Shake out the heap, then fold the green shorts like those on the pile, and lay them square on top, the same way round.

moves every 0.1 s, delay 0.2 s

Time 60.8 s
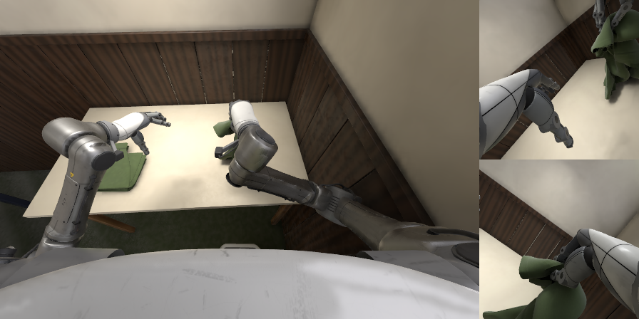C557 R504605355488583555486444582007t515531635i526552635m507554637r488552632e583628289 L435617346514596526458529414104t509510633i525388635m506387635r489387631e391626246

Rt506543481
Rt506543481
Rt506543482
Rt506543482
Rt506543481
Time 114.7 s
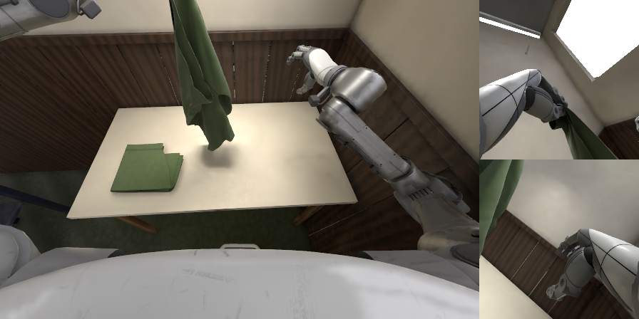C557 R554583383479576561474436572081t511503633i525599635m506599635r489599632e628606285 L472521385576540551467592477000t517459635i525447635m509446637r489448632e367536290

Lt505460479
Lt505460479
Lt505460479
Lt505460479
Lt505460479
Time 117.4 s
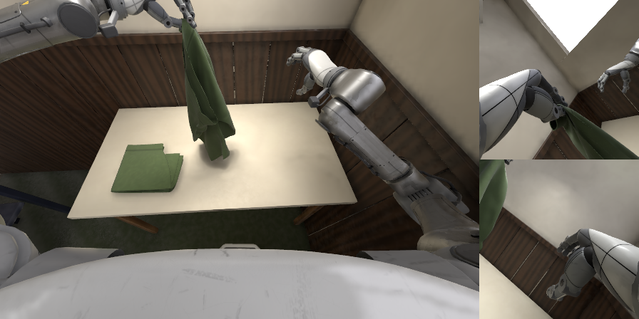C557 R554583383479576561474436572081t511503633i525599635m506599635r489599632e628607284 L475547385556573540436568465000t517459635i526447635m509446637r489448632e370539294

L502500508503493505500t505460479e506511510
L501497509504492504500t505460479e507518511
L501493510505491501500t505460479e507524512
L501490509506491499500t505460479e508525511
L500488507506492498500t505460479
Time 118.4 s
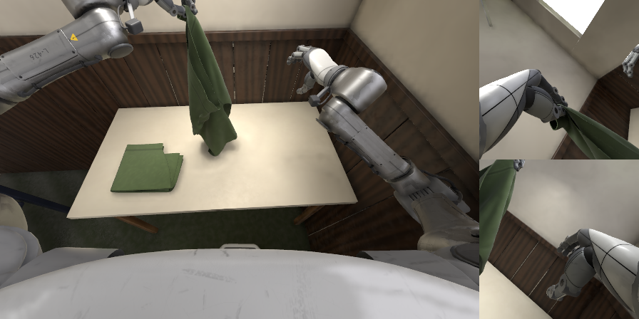C557 R554583383479576561474436572081t511503633i525599635m506599635r489599632e628606285 L475542395539569561442570458000t517459635i526447635m509446637r489448632e375554302

L497486502505493494500t505460479
L497485501505493493500t505460479
L497485501505493493500t505460479
L496484501506494492500t505460479
L495484500506494491500t505460480
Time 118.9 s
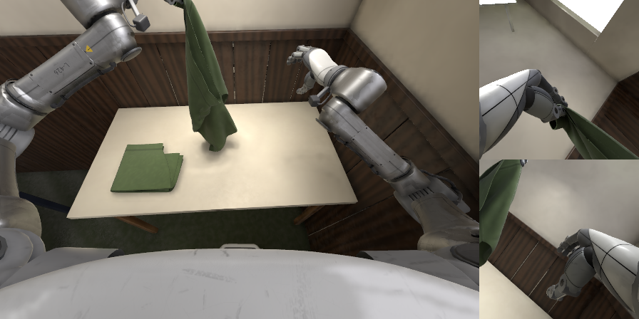C557 R554583383479576561474436572081t511503633i525599635m506599635r489599632e628606284 L473534398538558572458580458000t517459635i526447635m509446637r489448632e380566304

L494484498506493491500t505460480
L494483497507493491500t505460480
L494483496507494490500t505460480
L493482495508494490500t505460480
L495487496506495492500t505460480
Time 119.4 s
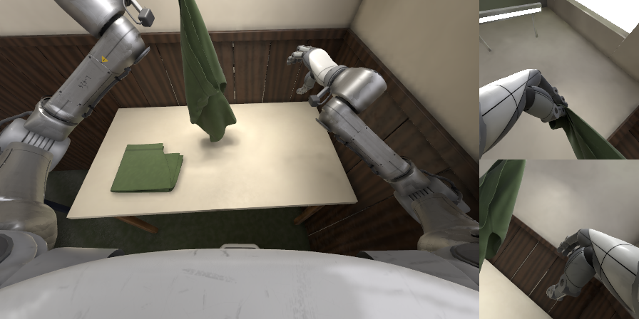C557 R554583383479576561474436572081t511503633i525599635m506599635r489599632e628606284 L470527399537545581474589462000t517459635i525447635m509445637r489448632e388579307

L498494497t505460480
L500498498t505460480
Lt505460480
Lt505460480
Lt505460480
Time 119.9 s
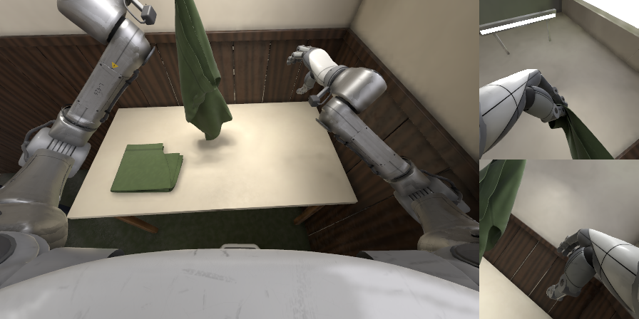C557 R554583383479576561474436572081t511503633i525599635m506599635r489599632e628606284 L468521398536535587487594468000t517459635i525447635m509445637r489448632e395588308

Lt505460480
Lt505460480
Lt505460480
Lt505460480
Lt505460480
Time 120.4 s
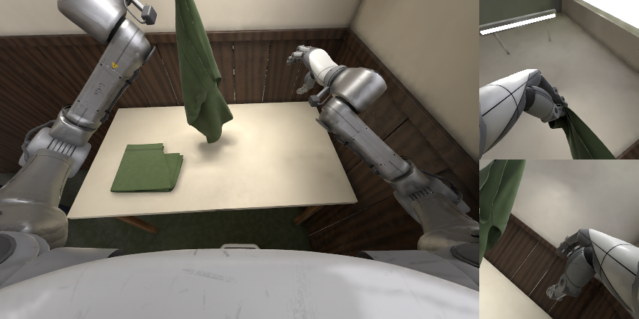C557 R554583383479576561474436572081t511503633i525599635m506599635r489599632e628606284 L468521398536535587487594468000t517459635i525447635m509445637r489448632e395588308

Lt505460480
Lt505460480
Lt505460480
Lt505460480
Lt505460480
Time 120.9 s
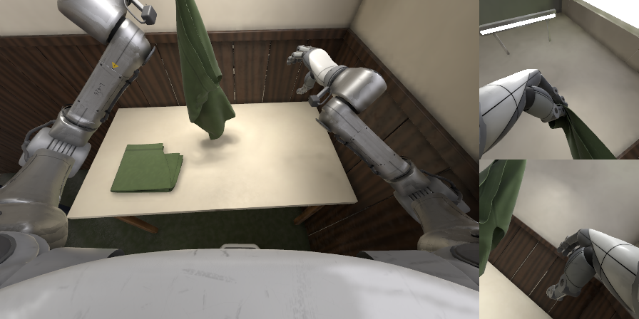C557 R554583383479576561474436572081t511503633i525599635m506599635r489599632e628606284 L468521398536535587487594468000t517459635i525447635m509445637r489448632e395588308

Lt505460480
Lt505460480
Lt505460480
Lt505460480
Lt505460480
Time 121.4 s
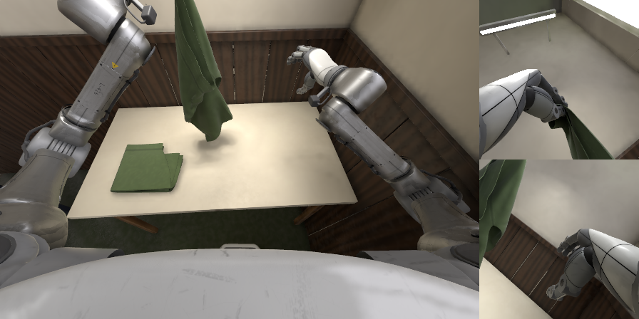C557 R554583383479576561474436572081t511503633i525599635m506599635r489599632e628606284 L468521398536535587487594468000t517459635i525447635m509445637r489448632e395588308

Lt505460480
Lt505460480
Lt505460480
Lt505460480
Lt505460480
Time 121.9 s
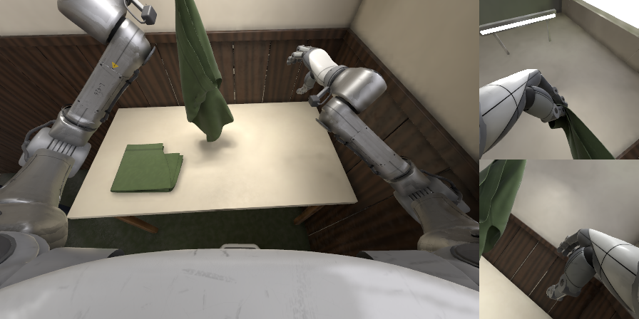C557 R554583383479576561474436572081t511503633i525599635m506599635r489599632e628606284 L468521398536535587487594468000t517459635i525447635m509445637r489448632e395588308

Lt505460480
Lt505460480
Lt505460480
Lt505460480
Lt505460480
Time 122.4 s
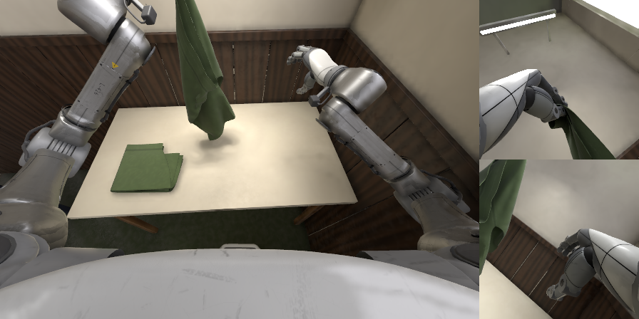C557 R554583383479576561474436572081t511503633i525599635m506599635r489599632e628606284 L468521398536535587487594468000t517459635i525447635m509445637r489448632e395588308

Lt505460480
Lt505460480
Lt505460480
Lt505460480
Lt505460480
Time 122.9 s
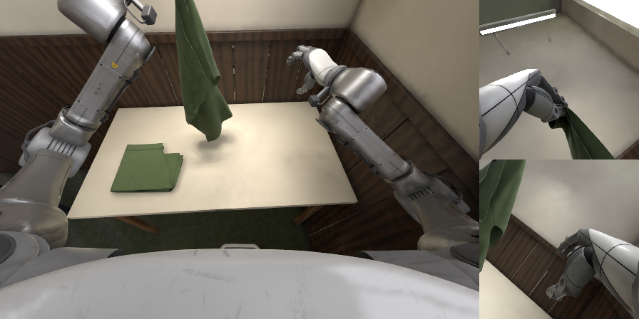C557 R554583383479576561474436572081t511503633i525599635m506599635r489599632e628606284 L468521398536535587487594468000t517459635i525447635m509445637r489448632e395588308

Lt505460480
Lt505460480
Lt505460480
Lt505460480
Lt505460480
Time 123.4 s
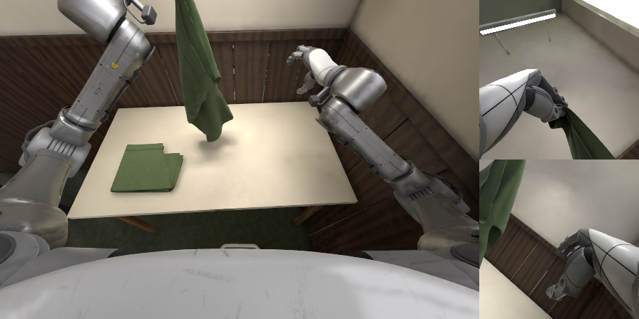C557 R554583383479576561474436572081t511503633i525599635m506599635r489599632e628606284 L468521398536535587487594468000t517459635i525447635m509445637r489448632e395588308

Lt505460480
Lt505460480
Lt505460480
Lt505460480
Lt505460480
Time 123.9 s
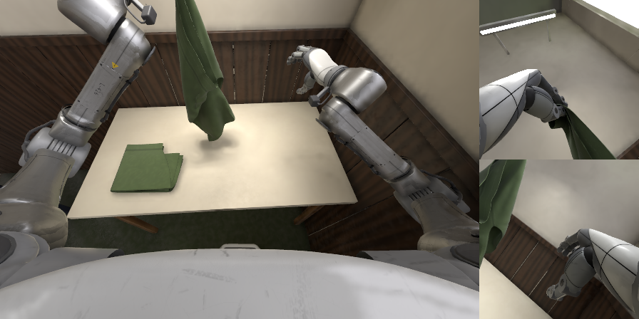C557 R554583383479576561474436572081t511503633i525599635m506599635r489599632e628606284 L468521398536535587487594468000t517459635i525447635m509445637r489448632e395588308

Lt505460480
Lt505460480
Lt505460480
Lt505460480
Lt505460480
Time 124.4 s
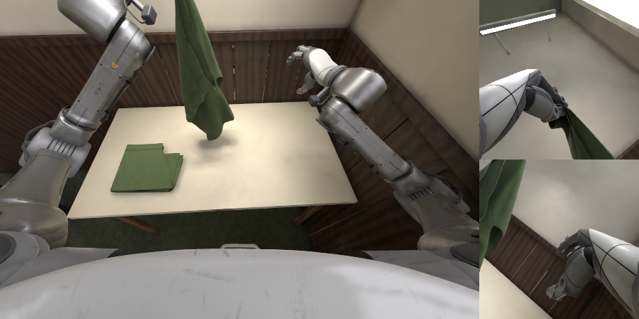C557 R554583383479576561474436572081t511503633i525599635m506599635r489599632e628606284 L468521398536535587487594468000t517459635i525447635m509445637r489448632e395588308

Lt505460480
Lt505460480
Lt505460480
Lt505460480
Lt505460480
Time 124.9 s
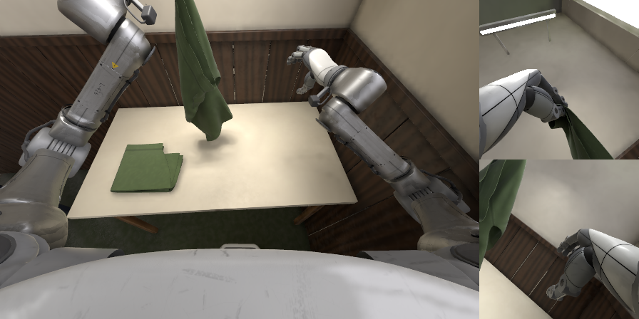C557 R554583383479576561474436572081t511503633i525599635m506599635r489599632e628606284 L468521398536535587487594468000t517459635i525447635m509445637r489448632e395588308

Lt505460480
Lt505460480
Lt505460480
Lt505460480
Lt505460480
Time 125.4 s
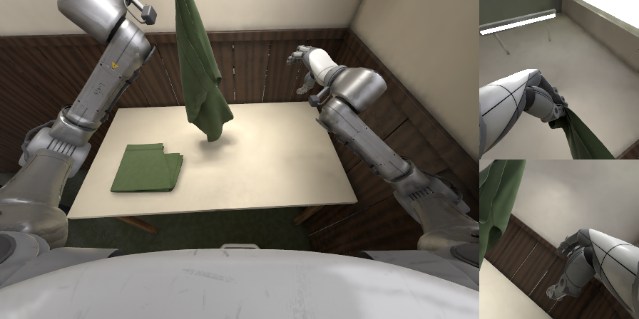C557 R554583383479576561474436572081t511503633i525599635m506599635r489599632e628606284 L468521398536535587487594468000t517459635i525447635m509445637r489448632e395588308

Lt505460480
Lt505460480
Lt505460480
Lt505460480
Lt505460480
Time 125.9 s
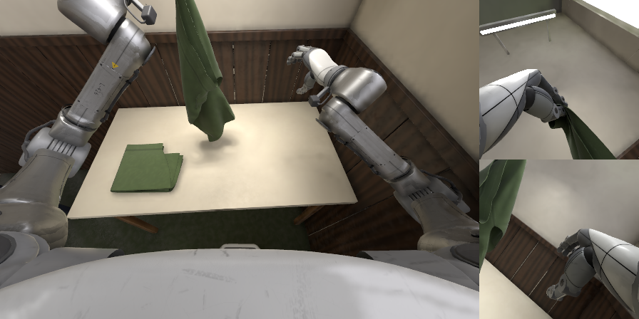C557 R554583383479576561474436572081t511503633i525599635m506599635r489599632e628606284 L468521398536535587487594468000t517459635i525447635m509445637r489448632e395588308

Lt505460480
Lt505460480
Lt505460480
Lt505460480
Lt505460480
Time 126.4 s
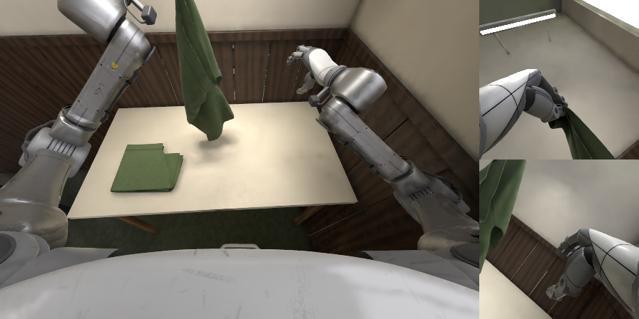C557 R554583383479576561474436572081t511503633i525599635m506599635r489599632e628606284 L468521398536535587487594468000t517459635i525447635m509445637r489448632e395588308

Lt505460480
Lt505460480
Lt505460480
Lt505460480
Lt505460480
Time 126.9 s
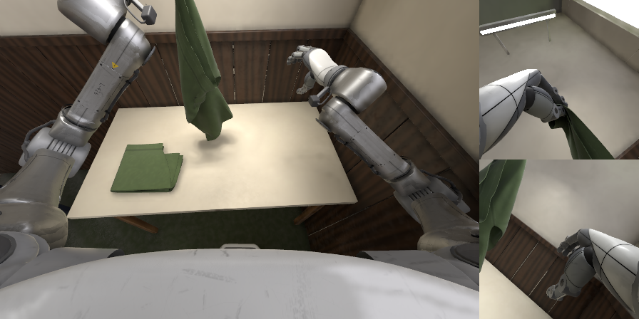C557 R554583383479576561474436572081t511503633i525599635m506599635r489599632e628606284 L468521398536535587487594468000t517459635i525447635m509445637r489448632e395588308

Lt505460480
Lt505460480
Lt505460480
Lt505460480
Lt505460480
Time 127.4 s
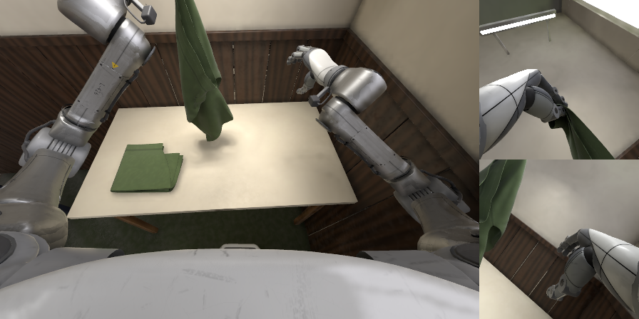C557 R554583383479576561474436572081t511503633i525599635m506599635r489599632e628606284 L468521398536535587487594468000t517459635i525447635m509445637r489448632e395588308

Lt505460480
Lt505460480
Lt505460480
R499499499t501504500i500497500m500498500r500498500 Lt505460480
R493500500499499501500t501507500i500494500m500494500r500495500 Lt505460480
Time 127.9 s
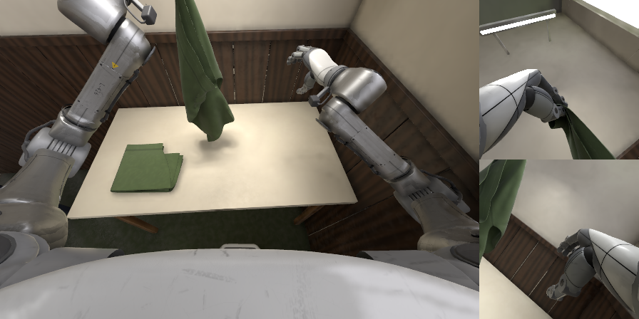C557 R554583383479576561474436572081t511503633i525599635m506599635r489599632e628606284 L468521398536535587487594468000t517459635i525447635m509445637r489448632e395588308

R486500502498499503500m500491500r500492500 Lt505460480
R479500504496499505500t501506500i500494500m500495500r500495500 Lt505460480
R473500505495498506500t501505500i500494500m500495500r500495500 Lt505460480
R470501506494498507500t500506500i500497500m500499500 Lt505460480
R469501506493497509500t501517499i499491500m500494500 Lt505460480
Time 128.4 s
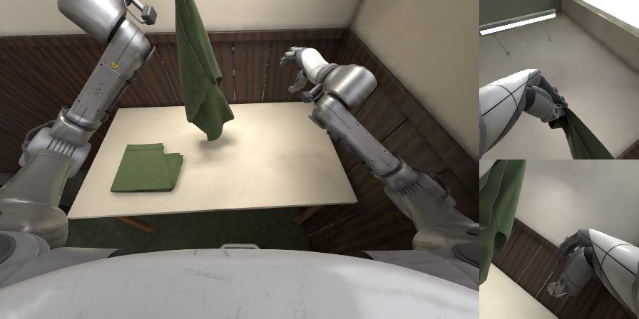C557 R548583384475578558476437574066t512510633i525593635m506592635r489592631e624607288 L468521398536535587487594468000t517459635i525447635m509445637r489448632e395588308

R473501505492497510500t500502500i500498500m500499500r500499500 Lt505460480
R478500504492497510500t499496501i500501500 Lt505460480
R481500503491497511500m500501500 Lt505460480
R483500502491496512500 Lt505460480
R485501502491496512500t500499500 Lt505460480
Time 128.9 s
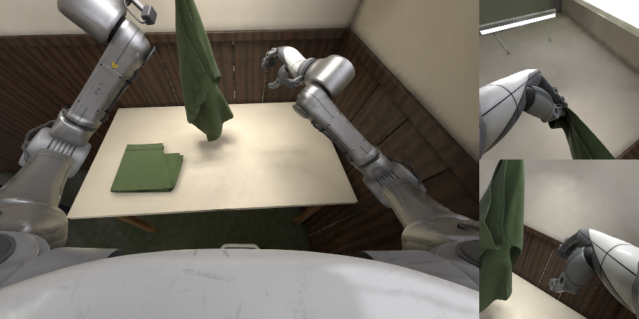C557 R533584387459579545482445581054t513517634i525587635m506588635r489589632e613609297 L468521398536535587487594468000t517459635i525447635m509445637r489448632e395588308

R487501503491497512500 Lt505460480
R487501503490497512500 Lt505460480
R487500502490497512500 Lt505460480
R488500502491497512500 Lt505460480
R487500501491496512500 Lt505460480
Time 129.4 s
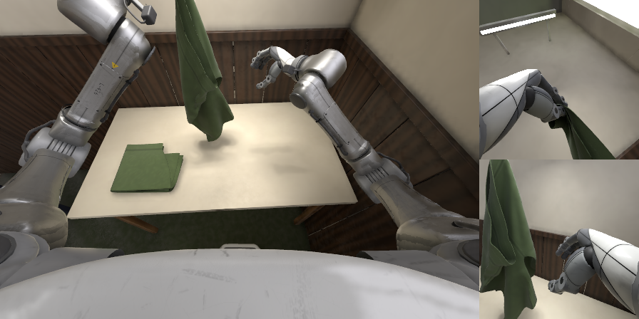C557 R522585389437574525488459590059t512514634i525589635m506588635r489589632e607610300 L468521398536535587487594468000t517459635i525447635m509445637r489448632e395588308

R487500501491496512500 Lt505460480
R487500501490497511500 Lt505460480
R486500501490497511500 Lt505460480
R486500501491497512500 Lt505460480
R487500501491497512500 Lt505460480
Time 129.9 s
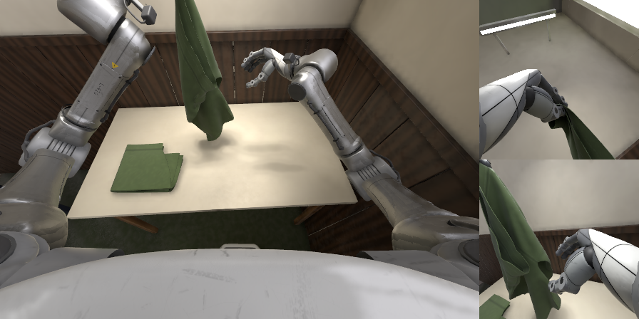C557 R514585390421561508489474596059t512514634i525589635m506588635r489589632e602611302 L468521398536535587487594468000t517459635i525447635m509445637r489448632e395588308

R487500501491496512500 Lt505460480
R487499500491496512500 Lt505460480
R488499500490497511500 Lt505460480
R489499500491498510500 Lt505460480
R490499500493498509500 Lt505460480
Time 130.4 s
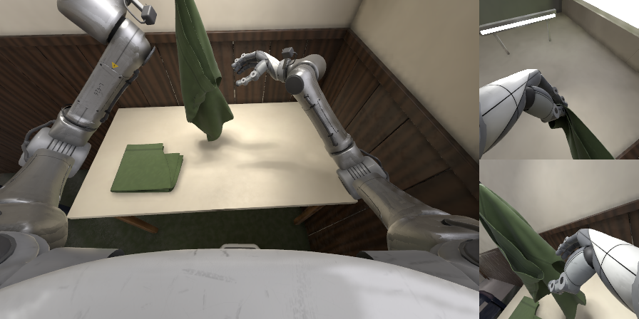C557 R506585390409542492486489598059t512514634i525589635m506588635r489589632e596612303 L468521398536535587487594468000t517459635i525447635m509445637r489448632e395588308

R493499499495498507500 Lt505460480
R496499499497499504500 Lt505460480
R499499499 Lt505460480
R500499498500500501500 Lt505460480
R501499498 Lt505460480
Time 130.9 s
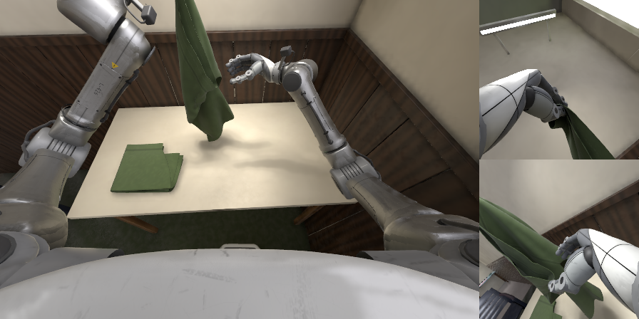C557 R501585391405529485484497599059t512514634i525589635m506588635r489589632e592614304 L468521398536535587487594468000t517459635i525447635m509445637r489448632e395588308

R501499499500500500500 Lt505460480
Lt505460480
R500499498 Lt505460480
R498500497 Lt505460480
R495501497 Lt505460480
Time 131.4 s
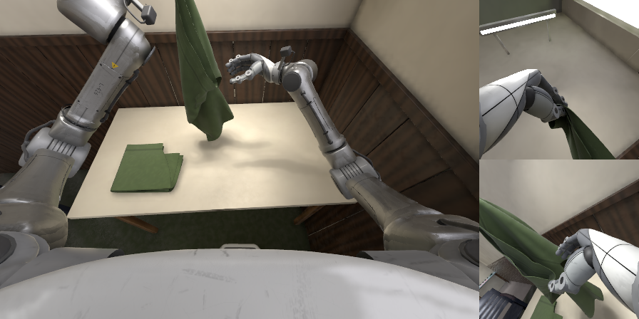C557 R501585391405528485484497599059t512514634i525589635m506588635r489589632e592614304 L468521398536535587487594468000t517459635i525447635m509445637r489448632e395588308

R491502497 Lt505460480
R487503496 Lt505460480
R484503495 Lt505460480
R483504495 Lt505460480
R482504495 Lt505460480
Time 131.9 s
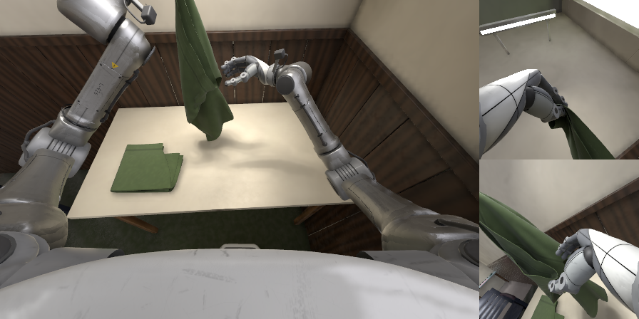C557 R496586390405528485484497599059t512514634i525589635m506588635r489589632e589615304 L468521398536535587487594468000t517459635i525447635m509445637r489448632e395588308

R482504494 Lt505460480
R483504494 Lt505460480
R483504495 Lt505460480
R485504496 Lt505460480
R487503496 Lt505460480
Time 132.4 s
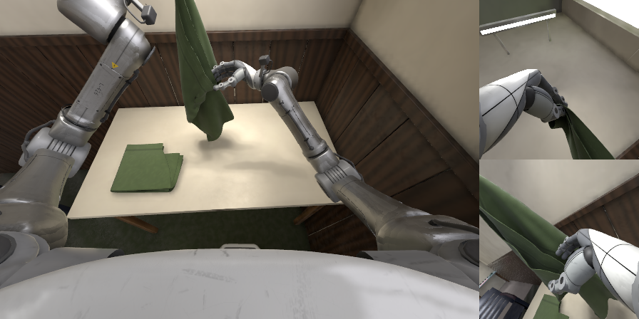C557 R486589388405528485484497599059t512514634i525589635m506588635r489589632e582617303 L468521398536535587487594468000t517459635i525447635m509445637r489448632e395588308

R491502496 Lt505460480
R494501497 Lt505460480
Lt505460480
R500499498 Lt505460480
Lt505460480
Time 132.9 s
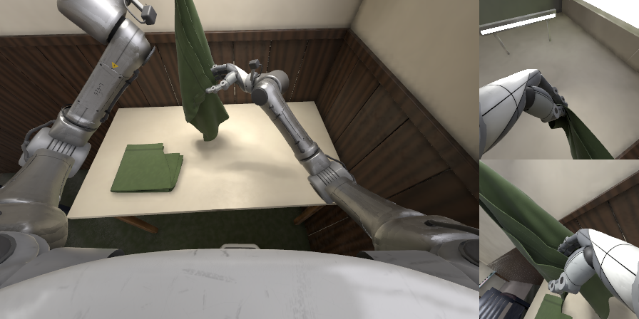C557 R480591387405528485484497599059t512514634i525589635m506588635r489589632e577619303 L468521398536535587487594468000t517459635i525447635m509445637r489448632e395588308

Lt505460480
Lt505460480
Lt505460480
R502499499 Lt505460480
Lt505460480
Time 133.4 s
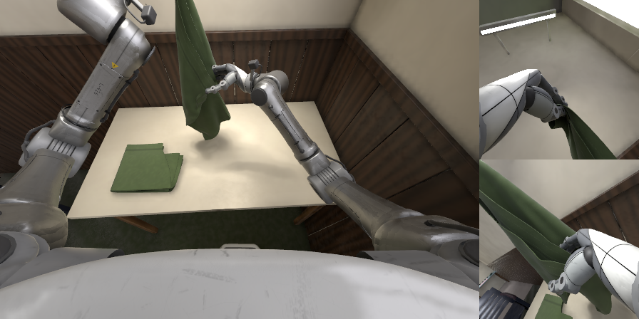C557 R480591387405528485484497599059t512514634i525589635m506588635r489589632e577619303 L468521398536535587487594468000t517459635i525447635m509445637r489448632e395588308

Lt505460480
Lt505460480
Lt505460480
Lt505460480
Lt505460480
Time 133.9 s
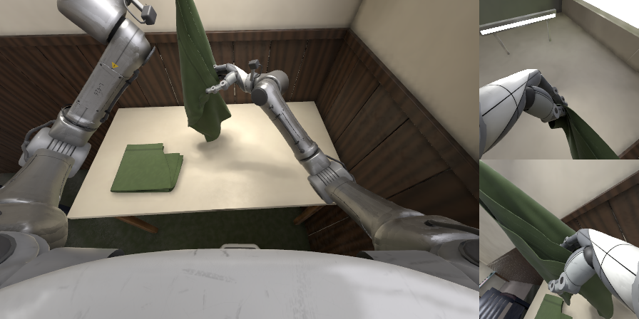C557 R481591387405528485484497599059t512514634i525589635m506588635r489589632e577619303 L468521398536535587487594468000t517459635i525447635m509445637r489448632e395588308

Lt505460480
Lt505460480
Lt505460480
Lt505460480
Lt505460480
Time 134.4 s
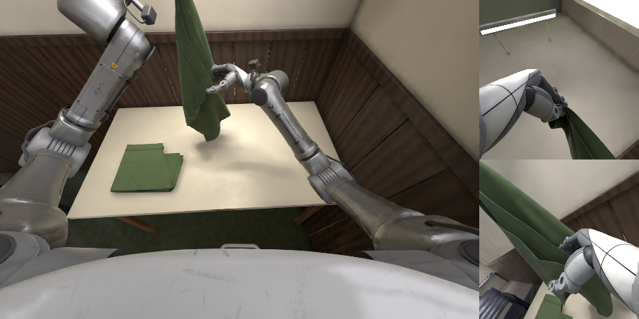C557 R481591387405528485484497599059t512514634i525589635m506588635r489589632e577619303 L468521398536535587487594468000t517459635i525447635m509445637r489448632e395588308

Lt505460480
Lt505460480
Lt505460480
Lt505460480
Lt505460480
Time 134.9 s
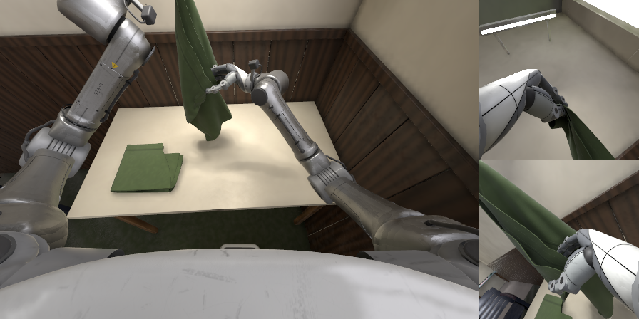C557 R481591387405528485484497599059t512514634i525589635m506588635r489589632e577619303 L468521398536535587487594468000t517459635i525447635m509445637r489448632e395588308

Lt505460480
Lt505460480
Lt505460480
Lt505460480
Lt505460480
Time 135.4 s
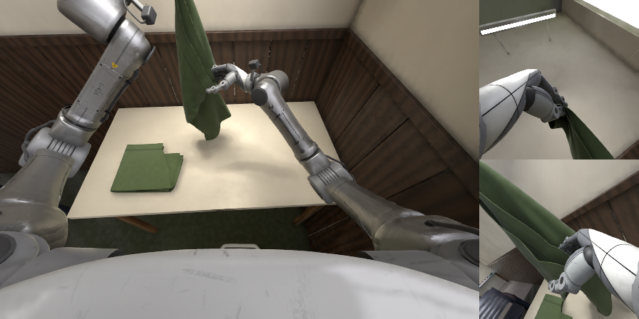C557 R481591387405528485484497599059t512514634i525589635m506588635r489589632e577619303 L468521398536535587487594468000t517459635i525447635m509445637r489448632e395588308

Lt505460480
Lt505460480
Lt505460480
Lt505460480
Lt505460480
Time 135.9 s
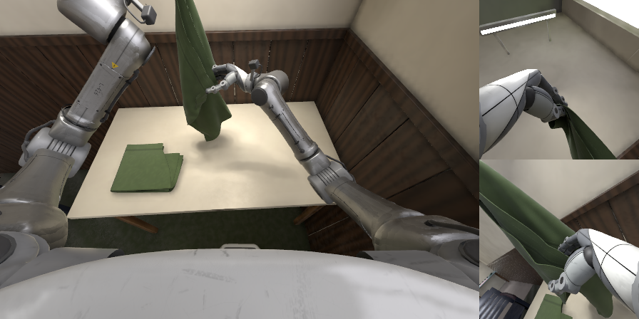C557 R481591387405528485484497599059t512514634i525589635m506588635r489589632e577619303 L468521398536535587487594468000t517459635i525447635m509445637r489448632e395588308

Lt505460480
Lt505460480
Lt505460480
Rt500501500i500499500m500499500r500499500 Lt505460480
Rt501504500i500496500m500496500r500496500 Lt505460480
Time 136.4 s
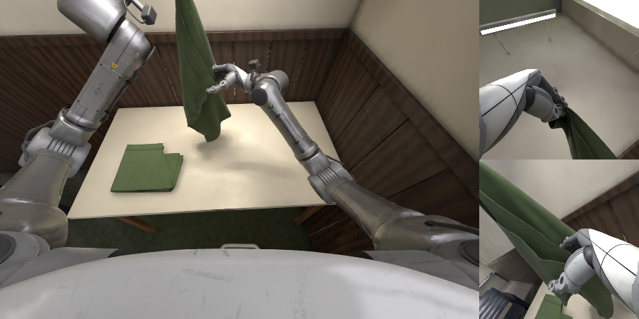C557 R481591387405528485484497599059t512514634i525589635m506588635r489589632e577619303 L468521398536535587487594468000t517459635i525447635m509445637r489448632e395588308

Rt501505500i500495500m500495500r500495500 Lt505460480
Ri500495500m500495500r500495500 Lt505460480
Rt501504500i500495500m500495500r500495500 Lt505460480
Rt501504500i500495500m500495500r500495500 Lt505460480
Rt501504500i500495500m500495500r500495500 Lt505460480
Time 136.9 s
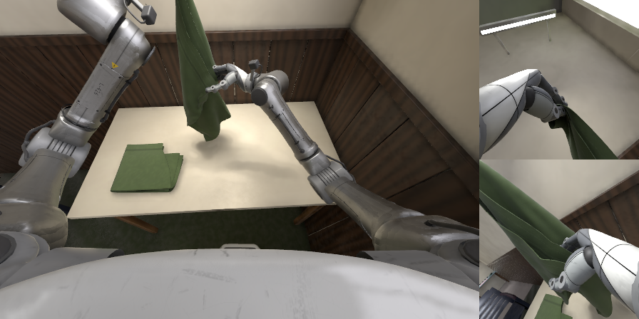C557 R481591387405528485484497599050t513518634i525584635m506583635r489584632e577619303 L468521398536535587487594468000t517459635i525447635m509445637r489448632e395588308

Rt501504500i500495500m500495500r500494500 Lt505460480
Rt501504500i500495500m500495500r500494500 Lt505460480
Rt501504500i500495500m500495500r500494500 Lt505460480
Rt501504500i500495500m500495500r500494500 Lt505460480
Rt501504500i500495500m500495500r500494500 Lt505460480
